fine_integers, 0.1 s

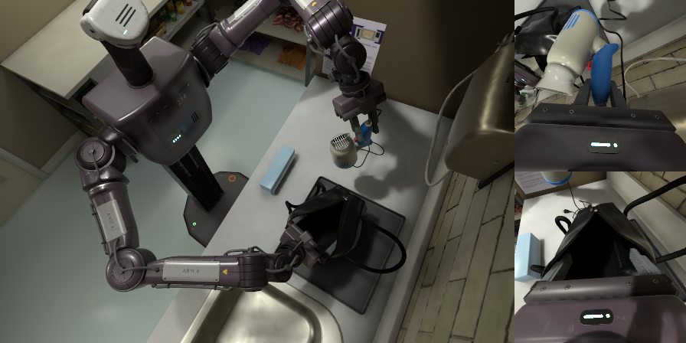R 624 6 1064, 13 83 -54, 99 -16 0, 110. L 606 236 1271, 50 -15 -85, 48 87 13, 33. Base. Camera 690 -219 1907, -36 29 -89, 79 60 -12
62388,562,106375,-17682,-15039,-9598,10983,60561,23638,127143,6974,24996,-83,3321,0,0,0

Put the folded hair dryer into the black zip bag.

62356,525,106335,-17671,-15046,-9601,11000,61929,20734,128142,4723,24973,-1202,1051,-2,21,2
